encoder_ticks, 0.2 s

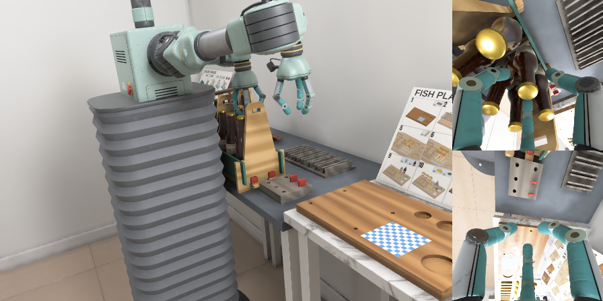R joints 131 80 -123 136 -115 104 -138, 328 -359 295, 7 3 -100, 94 -35 6, 38, tips 0 -27 147, 23 13 146, -23 14 147. L joints 81 4 -82 119 -139 120 71, 331 -67 237, 2 -7 -100, 100 -1 2, 64, tips 0 40 147, 35 -20 147, -35 -20 147. Torso joints 495. Base. Camera -294 -1220 538, 39 87 -31, 89 -44 -11
3537,2955,646,3594,735,3232,477,38,0,-27,147,23,13,146,-23,14,147,2967,2099,1113,3399,470,3417,2860,64,0,40,147,35,-20,147,-35,-20,147,495,0,0,2048

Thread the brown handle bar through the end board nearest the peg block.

3537,2955,646,3594,735,3232,477,38,0,-27,147,23,14,146,-23,13,147,2982,2101,1126,3401,485,3426,2856,64,0,40,146,35,-21,146,-34,-20,146,495,0,0,2048
